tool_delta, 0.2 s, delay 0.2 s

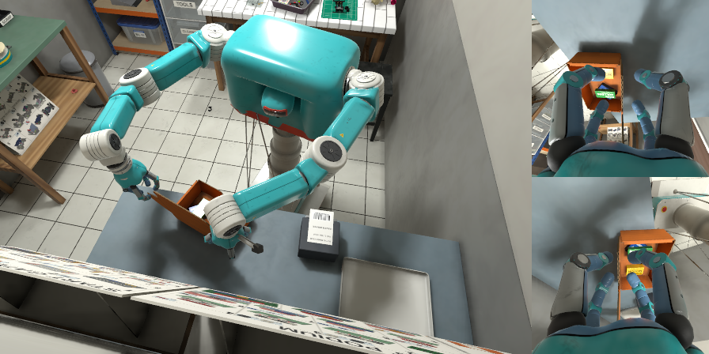R -363 772 460, 18 98 0, 96 -17 23, 30, tips 0 -22 124, 22 0 123, 0 22 124, -22 0 124. L -112 770 307, -9 98 17, 22 19 -96, 53, tips 0 33 123, 34 0 123, 0 -33 123, -33 0 123. Base. Camera 1747, -1 84 55, 100 2 0

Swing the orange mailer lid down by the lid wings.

R499500519501501499496t500502499i498500499m500499499r501500499 L501500519499501500470t500488499i485500498m500516498r515500498 B500500500
